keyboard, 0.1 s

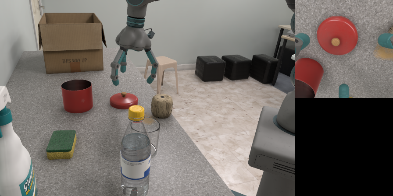R -52 329 857, -9 100 1, 41 5 -91, 126, tips 0 -73 179, 63 36 179, -63 37 179. Camera 448, 2 44 90, 100 -4 0

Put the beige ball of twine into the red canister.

> d18 r3 s11
